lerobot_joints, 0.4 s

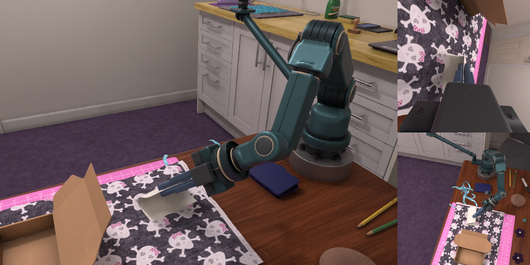R joints -26 45 107 -84 50 75, 418 1 816, 54 -59 -60, 12 -65 75, 2. Camera 595 476 1220, -40 -78 -48, -89 45 2
{"j1.pos": -25.9, "j2.pos": 45.4, "j3.pos": 106.9, "j4.pos": -84.2, "j5.pos": 50.4, "j6.pos": 75.5, "grip.pos": 2}

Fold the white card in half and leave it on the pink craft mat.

{"j1.pos": -28.5, "j2.pos": 58.1, "j3.pos": 103.1, "j4.pos": -90.5, "j5.pos": 57.3, "j6.pos": 84.6, "grip.pos": 0}
